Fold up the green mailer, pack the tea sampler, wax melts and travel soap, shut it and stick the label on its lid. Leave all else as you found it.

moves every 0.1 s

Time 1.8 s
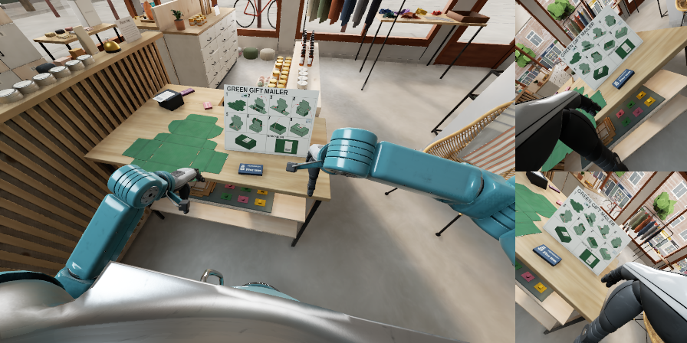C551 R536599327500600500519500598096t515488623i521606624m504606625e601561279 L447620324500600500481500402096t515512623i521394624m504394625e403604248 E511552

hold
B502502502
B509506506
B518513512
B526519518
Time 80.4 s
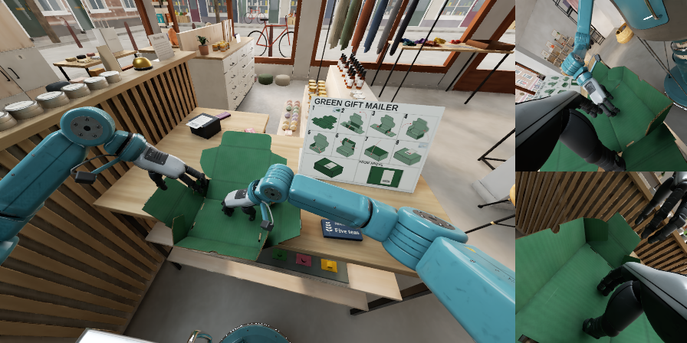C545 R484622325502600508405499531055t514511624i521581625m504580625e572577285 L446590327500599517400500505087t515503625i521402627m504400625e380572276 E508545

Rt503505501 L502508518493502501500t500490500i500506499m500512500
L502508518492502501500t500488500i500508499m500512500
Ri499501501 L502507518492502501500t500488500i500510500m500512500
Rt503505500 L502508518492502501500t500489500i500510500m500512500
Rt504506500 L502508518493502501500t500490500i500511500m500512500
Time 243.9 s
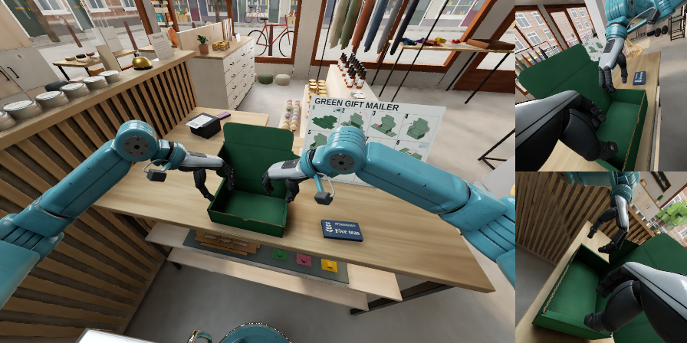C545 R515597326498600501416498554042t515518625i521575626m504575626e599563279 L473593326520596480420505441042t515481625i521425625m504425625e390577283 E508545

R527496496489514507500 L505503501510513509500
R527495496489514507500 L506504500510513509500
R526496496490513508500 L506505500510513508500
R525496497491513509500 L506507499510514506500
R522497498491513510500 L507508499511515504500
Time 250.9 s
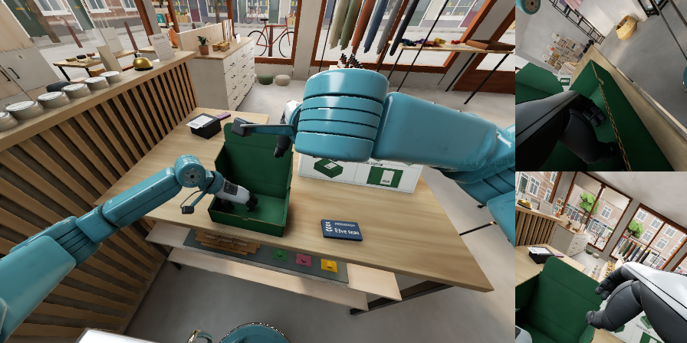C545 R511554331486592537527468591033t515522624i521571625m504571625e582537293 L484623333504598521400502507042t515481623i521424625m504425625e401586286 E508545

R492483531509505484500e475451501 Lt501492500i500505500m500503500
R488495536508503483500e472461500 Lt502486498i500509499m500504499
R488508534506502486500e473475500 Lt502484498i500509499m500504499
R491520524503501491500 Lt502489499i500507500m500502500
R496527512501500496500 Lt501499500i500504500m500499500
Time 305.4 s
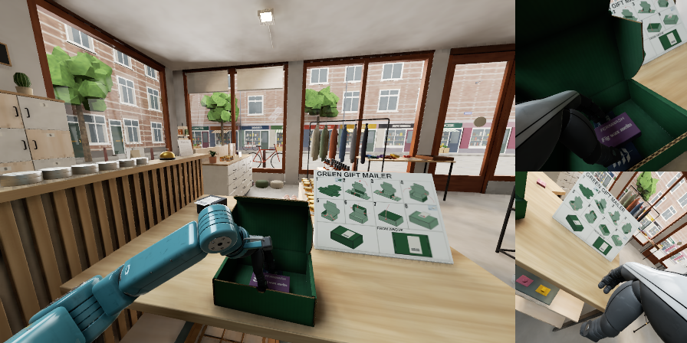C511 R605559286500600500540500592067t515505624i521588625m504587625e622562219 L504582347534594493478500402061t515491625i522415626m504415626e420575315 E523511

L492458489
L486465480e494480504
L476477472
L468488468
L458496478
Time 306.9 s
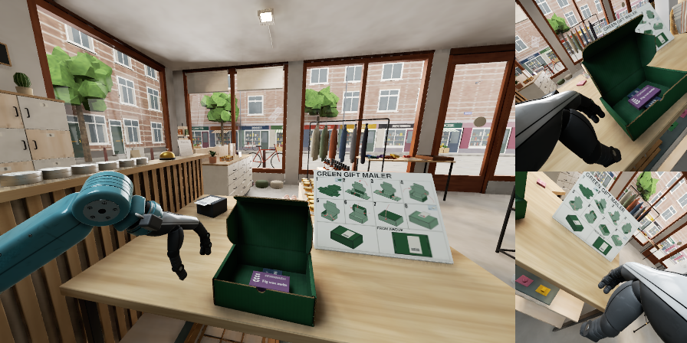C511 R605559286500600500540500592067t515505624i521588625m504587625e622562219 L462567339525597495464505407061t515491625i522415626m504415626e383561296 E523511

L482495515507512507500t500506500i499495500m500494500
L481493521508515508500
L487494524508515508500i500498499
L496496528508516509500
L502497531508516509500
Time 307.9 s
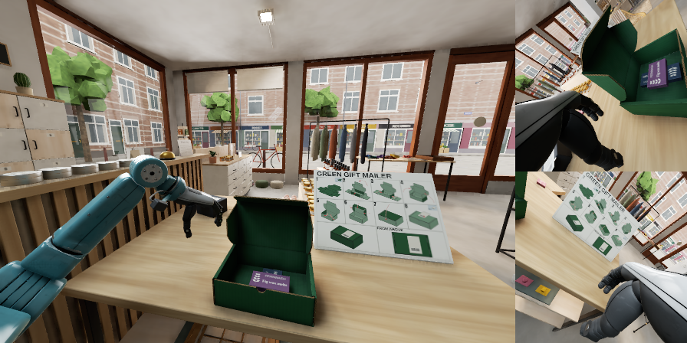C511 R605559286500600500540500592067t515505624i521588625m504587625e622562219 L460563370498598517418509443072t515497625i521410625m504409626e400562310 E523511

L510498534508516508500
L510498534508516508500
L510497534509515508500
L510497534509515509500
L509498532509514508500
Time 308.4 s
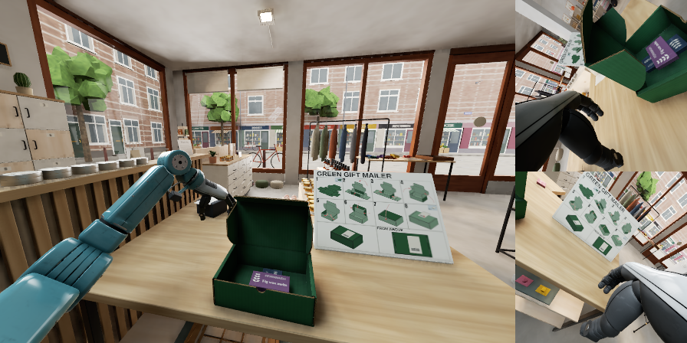C511 R605559286500600500540500592067t515505624i521588625m504587625e622562219 L465561389491594532405502469072t515497625i521410625m504409626e415557318 E523511

L505499520506509505500
hold
L499500501
hold
L500500500500500500500
B503502500
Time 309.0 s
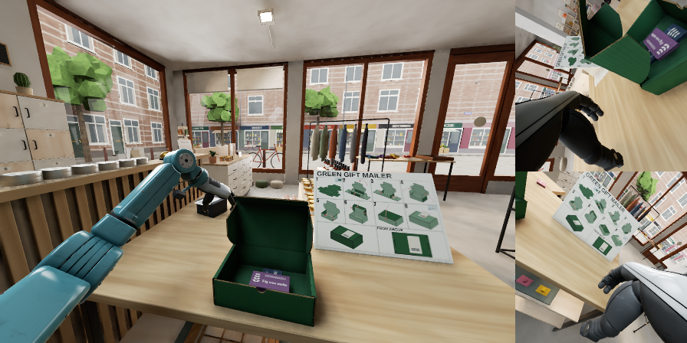C511 R605559286500600500540500592067t515505624i521588625m504587625e622562219 L466561392490593536403500474072t515497625i521410625m504409626e420554319 E523511

B510506500
B521511500
B531516500
B541521499
B548525499
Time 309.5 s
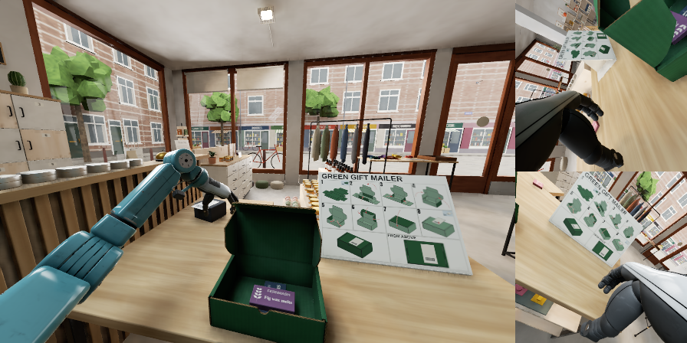C510 R605559286500600500540500592067t515505624i521588625m504587625e622562220 L466561392490593537403500474072t515497625i521410625m504409626e420554319 E523511

B553528500
L500501501 B556529500
B557530499
B556529499
B552527500
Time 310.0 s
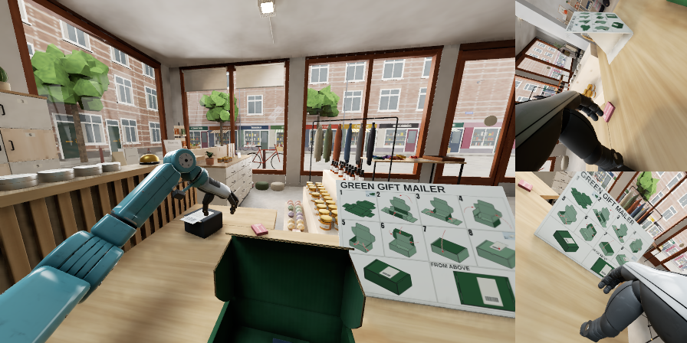C511 R605559286500600500540500592067t515505624i521588625m504587625e622562219 L466561392490593536403500474072t515497625i521410625m504409626e420554319 E523511

B546525500
B539521499
B531516499
B521510500
B509505500
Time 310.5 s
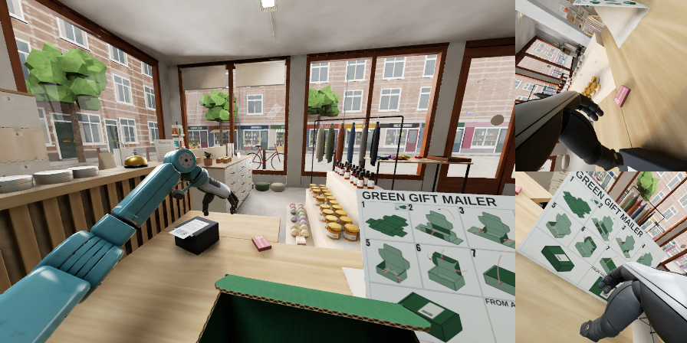C511 R605559286500600499540501592067t515505624i521588625m504587625e622562219 L466561392490593536403500474072t515497625i521410625m504409626e420554319 E523511

hold
hold
hold
hold
hold
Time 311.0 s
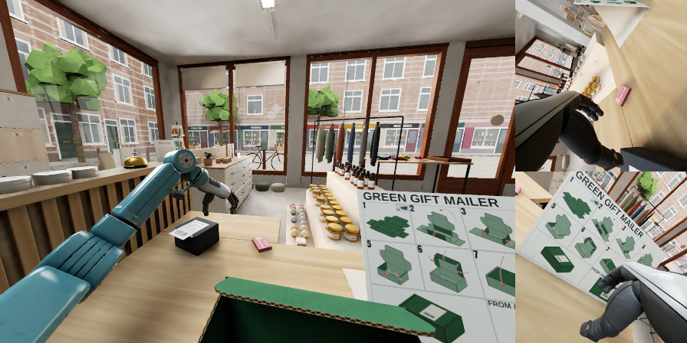C511 R605559286500600500540500592067t515505624i521588625m504587625e622562219 L466561392490593536403500474072t515497625i521410625m504409626e420554319 E523511

hold
E498504
E491521
E482545
E477561
E478557
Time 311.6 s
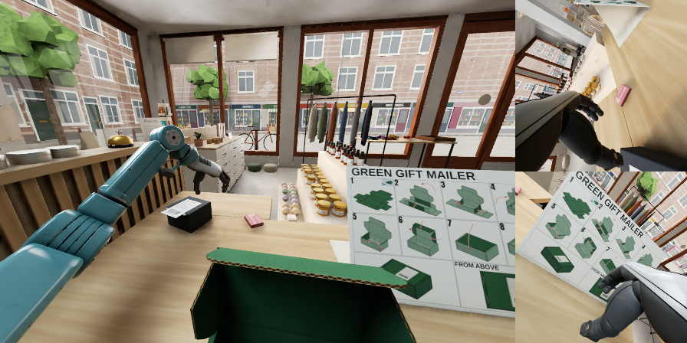C519 R601556292500600500534500594067t515505624i521588625m504587625e622559227 L456558390488593536405500469072t515497625i521410625m504409626e415551314 E520519

hold
hold
hold
hold
hold
hold
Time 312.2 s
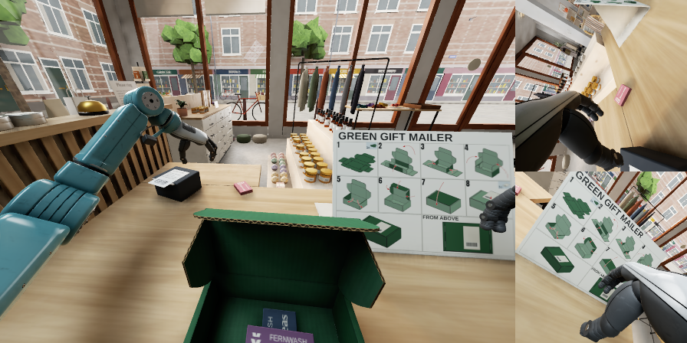C526 R598553298500600500529500596067t515505624i521588625m504587625e622556233 L448555388487593535407500464072t515497625i521410625m504409626e410548311 E517526

hold
L520506501
L540513503
L551516504
L550515504
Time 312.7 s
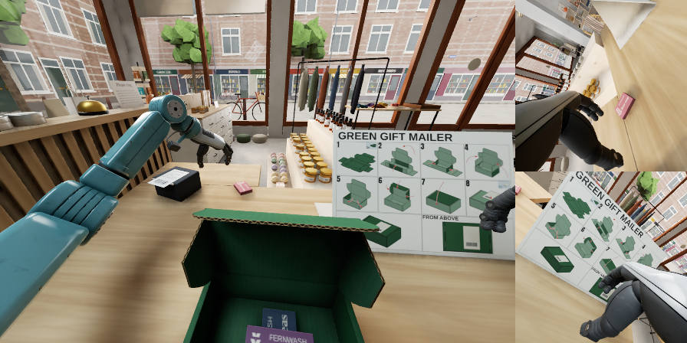C526 R598553298500600500530500596067t515505624i521588625m504587625e622556233 L461559389486593535407500464072t515497625i521410625m504409626e417550313 E517526

L549514503
L549515503
L549516503
L545514504
L528508502
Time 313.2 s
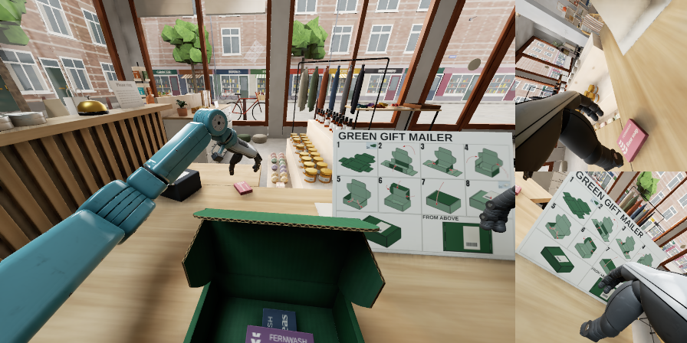C526 R598553298500600500530500596067t515505624i521588625m504587625e622556233 L488567391486593535407500464072t515497625i521410625m504409626e433552315 E517526

L511502500
L501500500
hold
hold
L496511502500496500500
L492522504500493500500
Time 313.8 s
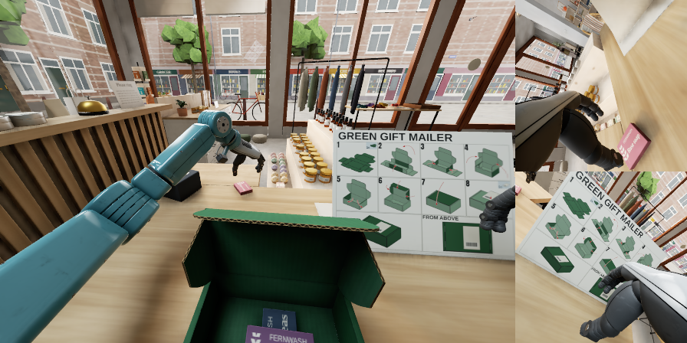C526 R598553298500600500529500596067t515505624i521588625m504587625e622556233 L489568391486593535407500464072t515497625i521410625m504409626e435553316 E517526

L492528504500493500500
L493525503500494500500
L496522502
L498520501
L500519500
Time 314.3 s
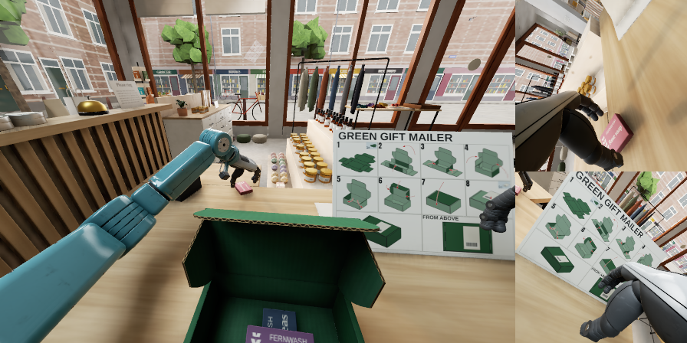C526 R598553298500600500530500596067t515505624i521588625m504587625e622556233 L486582393483593533411500454072t515497625i521410625m504409626e432560314 E517526

L500517500
L500510500
L500504500
hold
L500500500
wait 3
L500499499
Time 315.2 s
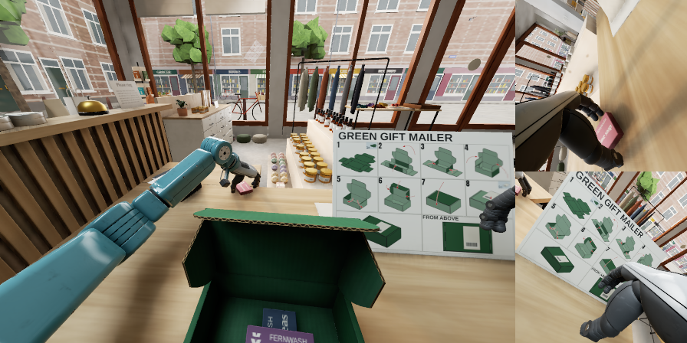C526 R598553298500600500529500596067t515505624i521588625m504587625e622556233 L486586393483593533411500455072t515497625i521410625m504409626e431563314 E517526

hold
hold
hold
Lt500497500i500506501m500505500
hold
Li500505500m500505500
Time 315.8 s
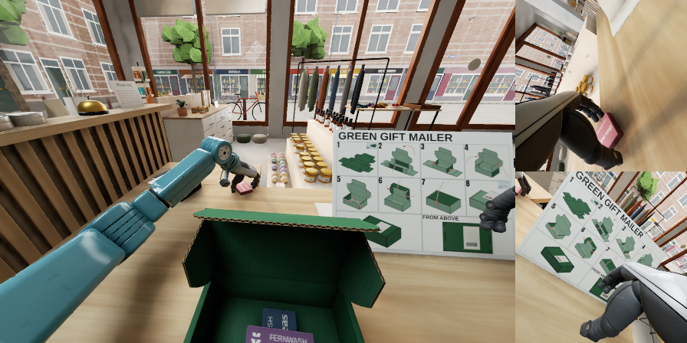C526 R598553298500600500529500596067t515505624i521588625m504587625e622556233 L486586392483593533411500455066t515495625i521415626m504414626e431563314 E517526

Lt500497500i500503500m500505500
Li500503500m500505500
Lt500497500i500505500m500505500
Lt500497500m500505500
Lt500497500i500505500m500505500
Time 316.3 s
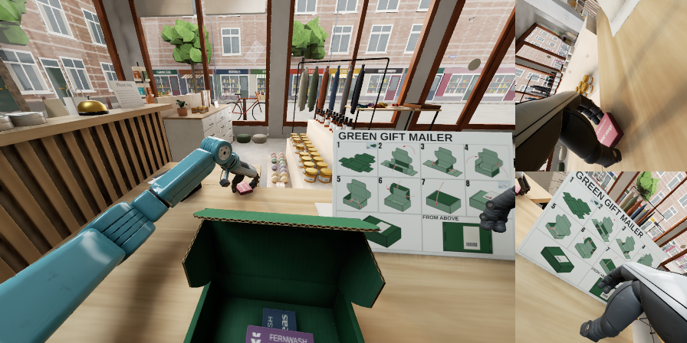C526 R598553298500600500529500596067t515505624i521588625m504587625e622556233 L486586392483593533411500455057t515492625i521420626m504420626e431563314 E517526

Lt500497500i500505500m500506500
Lt500496500i500506500m500506500
Li500506500m500506500
Lt500496500i500506500m500506500
Lt500498499i500502499m500501499
Lt500493499i500503499m500501499
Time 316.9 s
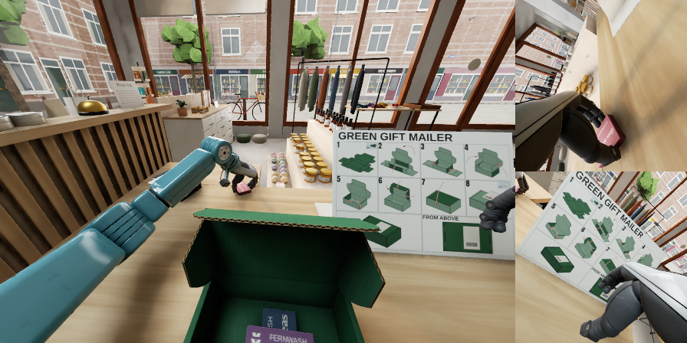C526 R598553298500600500529500596067t515505624i521588625m504587625e622556233 L486586392483593533411500455047t515490625i521428626m504428626e431563314 E517526

Lt500488499i500505499m500502499
Li500506499m500503499
Lt501488499i500508499m500505499
Lm500506499
hold
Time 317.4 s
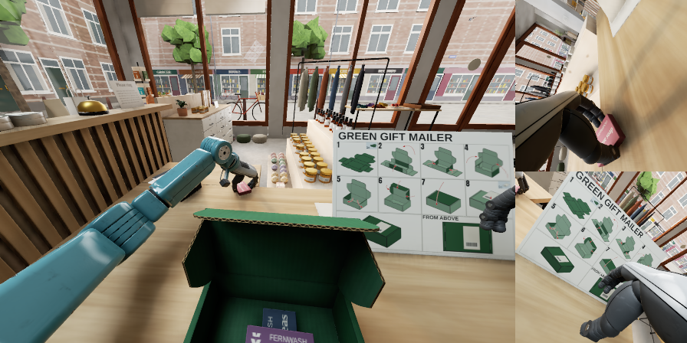C526 R598553298500600500529500596067t515505624i521588625m504587625e622556233 L486586392483593533411500455045t515488624i521428626m504427626e431563314 E517526

hold
L500486500
L500471499e500482504
L499463495500502500500
L496467489500506500500
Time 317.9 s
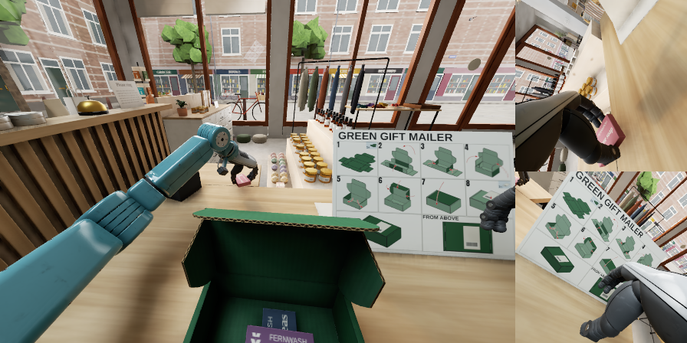C526 R598553298500600500530500596067t515505624i521588625m504587625e622556233 L485575391484593534410500456045t516488624i521428626m504428626e431557315 E517526

L493478478500512500500
L491489469500517500500
L489496465500519500500
L489498464499519500500
L489499463499519500500
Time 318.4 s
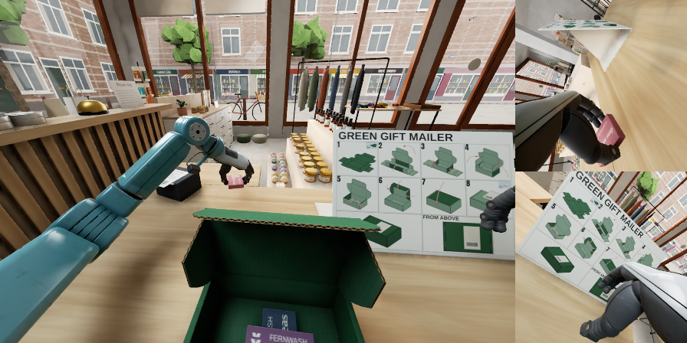C526 R598553298500600500529500596067t515505624i521588625m504587625e622556233 L481570375495592538401500486045t516488624i521428626m504428626e419560312 E517526

L490499466499519500500
L493499478499512500500
L498500492499505500500
L500501499
hold
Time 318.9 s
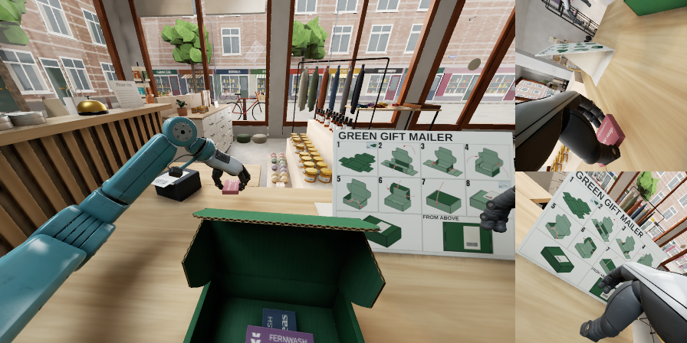C526 R598553298500600500530500596067t515505624i521588625m504587625e622556233 L479570367500593537400500500045t516488624i521428626m504428626e413562310 E517526

L500500500
R500498500 L500498500t499488499
R500494499e498495499 L500493499e501494498
R499488499e497489498 L500487499501500500500e502489496
R499481498501500500500e496483496 L500481499e504483494
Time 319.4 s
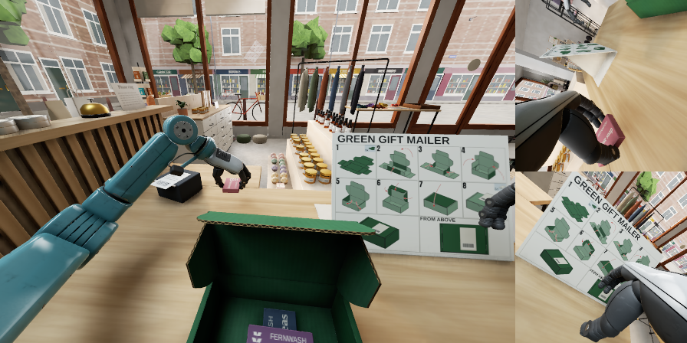C526 R598553299500600500529500596067t515505624i521588625m504587625e622556234 L479569368500593538400500500045t515488624i521428626m504427626e414562310 E517526

R500478499e495480496 L500478499e505479494
R500474499e494477498 L500473499e506475494
R500473499e494476499 L500472499e506474495
R500476500e495477498 L500476500e505476494
R500479500e495479497 L500479500e504477494
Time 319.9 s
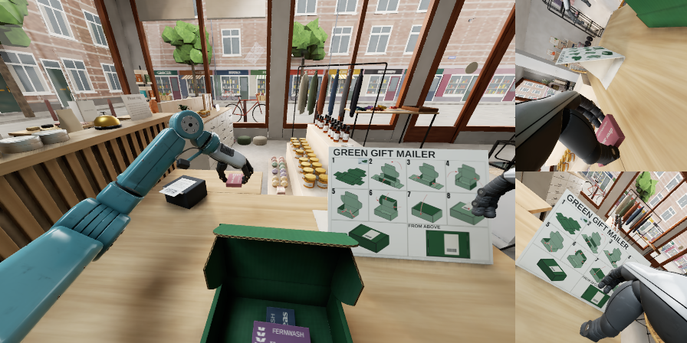C526 R600551305500600500529500596067t515505624i521588625m504587625e621556240 L481567374500592538400500500045t515488624i521428626m504427626e419562314 E517526

R500481500e495480496 L500480500e504478494
R500480500e495479496 L500479500e504478494
R500480500e496479496 L500480500e504478494
R500481500e496480496 L500481501e503479494
R500481500e495482497 L500482501e504480494
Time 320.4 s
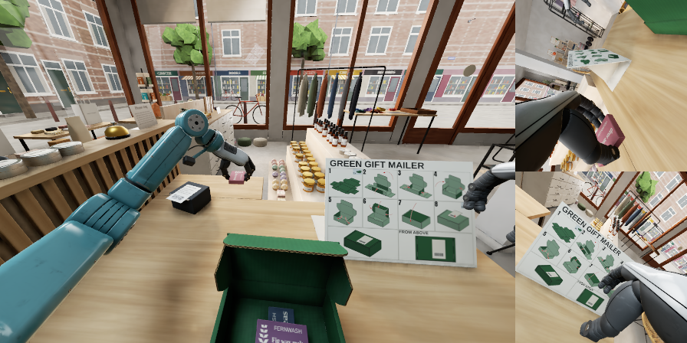C526 R602551310500600500529500596067t515505624i521588625m504587625e620556243 L483567379500592538400500500045t515488624i521428626m504427626e423560316 E517526

R500482501e495481497 L500482500e504479494
R500480501e495480496 L500480500t501488499e504477494
R500479500e495479496 L500479500e504476494
R500480500e495479496 L501479500e505477494
R500481500e496480496 L500481500e504477494
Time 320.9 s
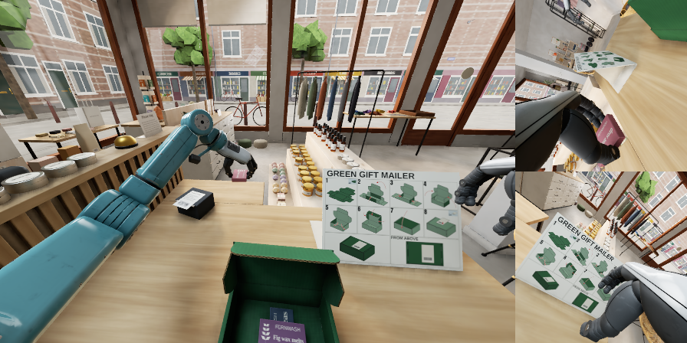C526 R604552315500600500529500596067t515505624i521588625m504587625e619557247 L484568384500592538400500500045t515488624i521428626m504428626e427560318 E517526

R500481500e495480497 L500481501e504477494
R500479501e495479498 L500480501e505477495
R500480501e495480499 L501480500e506478495
R500482501e495481499 L500481500e506478495
R500485501e495483497 L500484501e505479495
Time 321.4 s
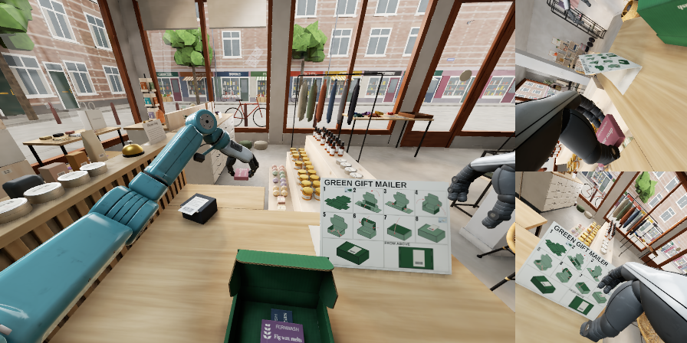C526 R605553319500600500529500596067t515505624i521588625m504587625e618556249 L485569389500593538400500500045t515488624i521428626m504428626e432557320 E517526

R501489501e496486497 L500489501e505483495
Le504492497
hold
R500500501499500500500
hold
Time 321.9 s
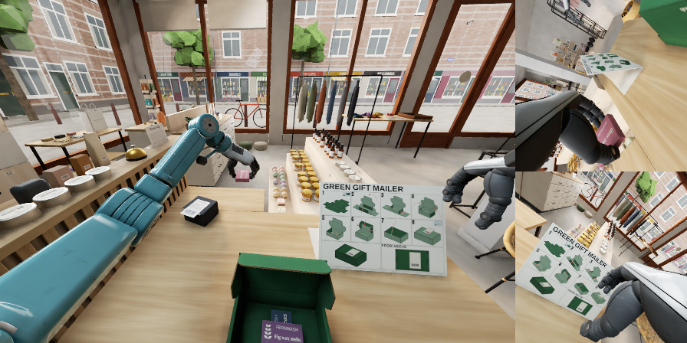C526 R606556321500600499529501596067t515505624i521588625m504587625e617558250 L486572391500593538400500500045t515488624i521428626m504428626e434559320 E517526

hold
hold
B498499501
B492496505
B480489514
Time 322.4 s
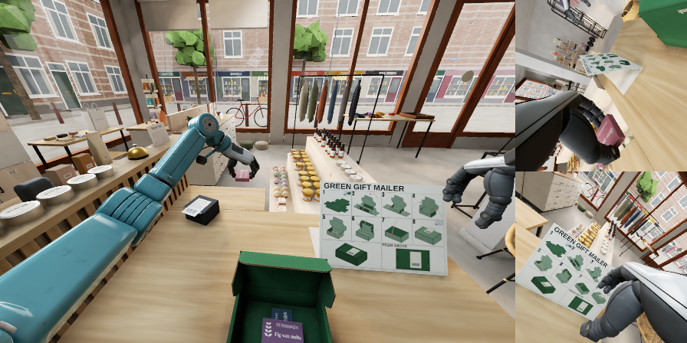C526 R606556321500600499529501596067t515505624i521588625m504587625e617558250 L486572391500593538400500500045t515488624i521428626m504428626e434558319 E517526

L500498498500500500500 B468482523
B458476530
B451473534
B448471536
L500499499 B449471536
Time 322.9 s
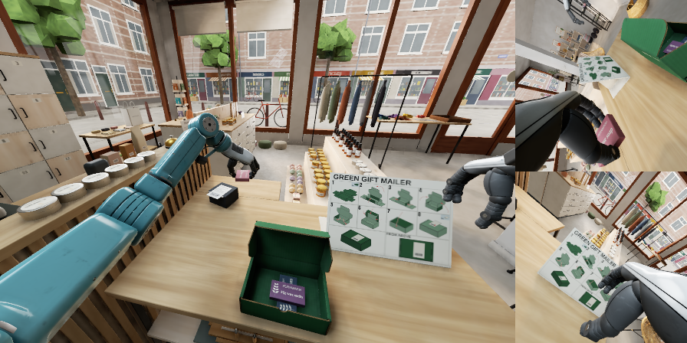C526 R606555321500600499529501596067t515505624i521588625m504587625e617558251 L486572391500593538400500500045t515488624i521428626m504428626e434558320 E517526

B454474533
B462479528
B472484520
B484491511
hold
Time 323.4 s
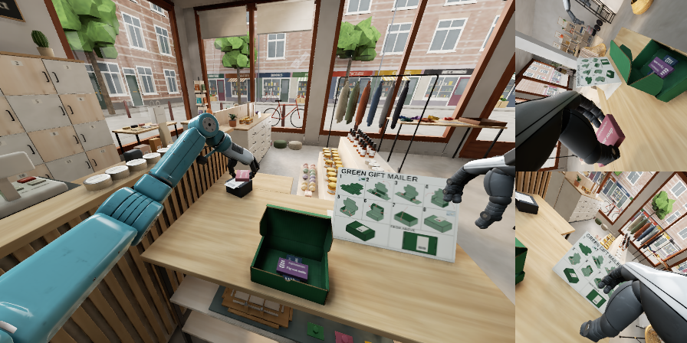C526 R605555321500600500529500596067t515505624i521588625m504587625e617558251 L486571391500592538400500500045t515488624i521428626m504428626e434559321 E517526

hold
hold
hold
hold
Lt502488499i499508498m500505498
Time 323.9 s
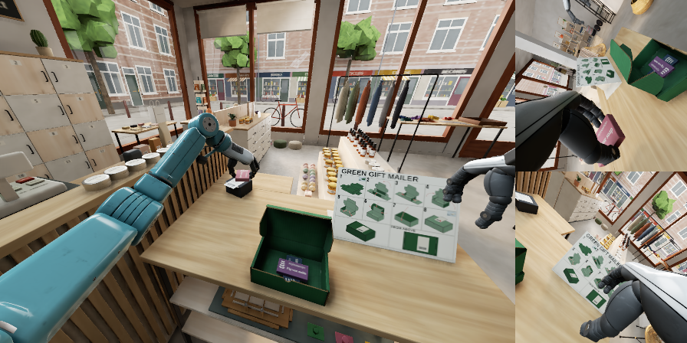C526 R606555321500600499529501596067t515505624i521588625m504587625e617558251 L486572391500593538400500500045t515488624i521428626m504428626e434558320 E517526

hold
hold
hold
L496515484500506500500
L492530469500511500500
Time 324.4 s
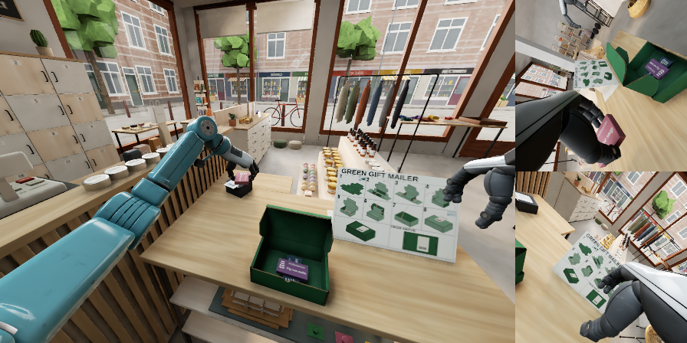C526 R605555321500600499529501596067t515505624i521588625m504587625e617558251 L486574388501593538400500503045t517488624i520428625m504428625e432561320 E517526

L489538462500514500500
L490536462500514500500t499488499
L491536461499513500500
L492536461499511500500
L493535461499509500500
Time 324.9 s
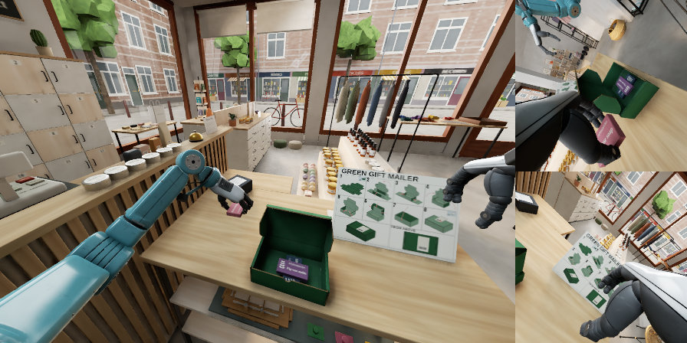C526 R606555321500600499529501596067t515505624i521588625m504587625e617558251 L481595366510593537404500527045t516488624i520428625m504428625e417579310 E517526

L495533461499506500500
L497531461499503500500
L499529461
L503528462500501500500
L511526466
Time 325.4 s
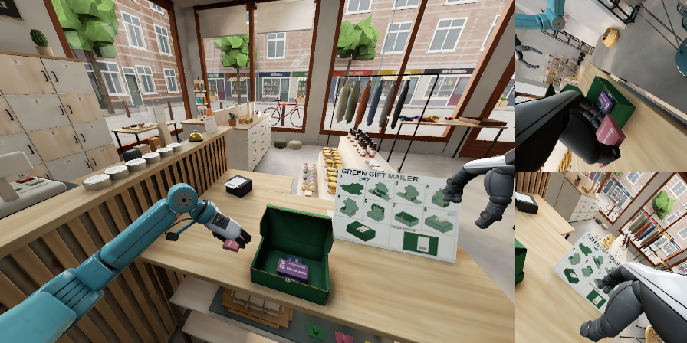C526 R606555321500600499529501596067t515505624i521588625m504587625e617558251 L480610346512593536405500531045t516488624i520428625m504428625e406591297 E517526

L525519476
L537511486
L543506492
L545505495
L545504496
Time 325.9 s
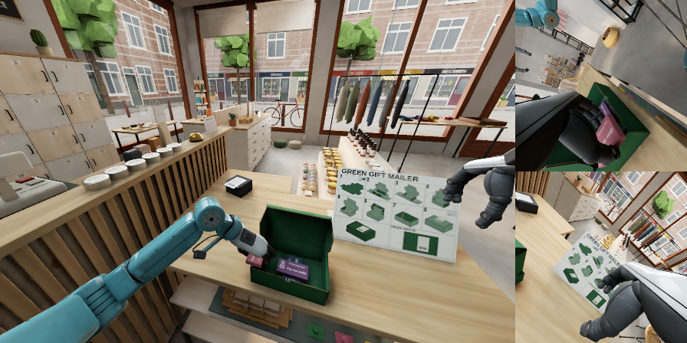C526 R606555321500600499529501596067t515505624i521588625m504587625e617558251 L500616340512593536405500532045t516488624i520428625m504428625e417597297 E517526

L544503498t499488499
L545502499
L544502499
L541506499
L535512500
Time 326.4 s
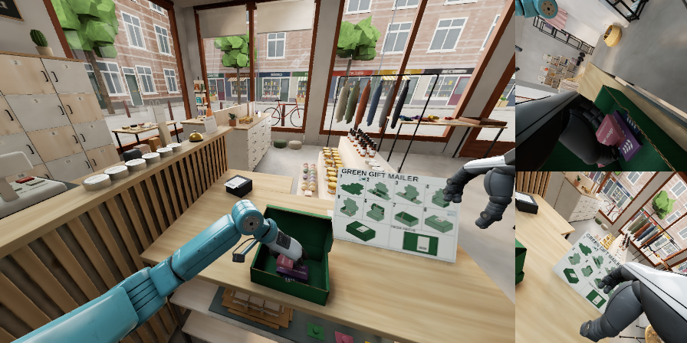C526 R606555321500600499529501596067t515505624i521588625m504587625e617558251 L523618339511593535405500532045t515488624i520428625m504428625e436597301 E517526

L522520500
L508525500
L501525500
L499519500
L500511499
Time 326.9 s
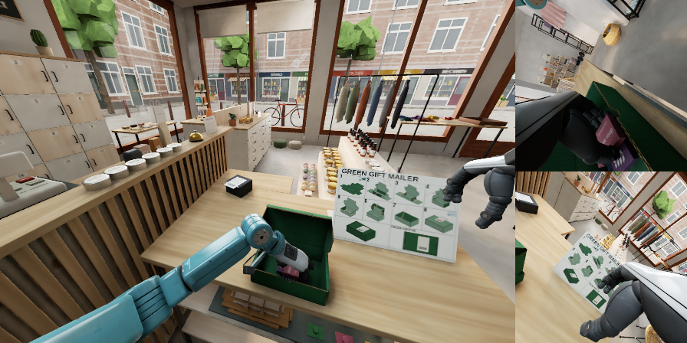C526 R606555321500600499529501596067t515505624i521588625m504587625e617558251 L527629339512593536405500532045t515488624i520428625m504428625e440600299 E517526

hold
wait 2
L500500500t500494500i500504500m500502500
Lt500499500i500501500m500501500
Lt500501500i500499500m500499500
Lt500501500i500498500m500498500
